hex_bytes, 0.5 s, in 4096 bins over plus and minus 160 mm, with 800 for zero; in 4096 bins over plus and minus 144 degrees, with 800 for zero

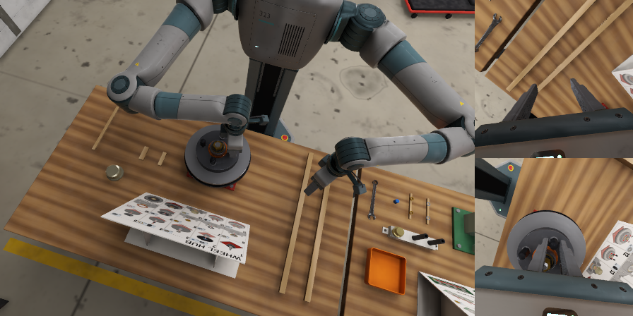R 39 883 410, 0 100 0, -1 0 -100, 28. L 328 866 280, 0 100 0, -80 0 -60, 80. Base. Camera 1044, 6 92 39, 100 -6 0

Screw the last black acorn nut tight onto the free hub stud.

7FF8057FF8027FE537C7C80080080080080080060A800800800
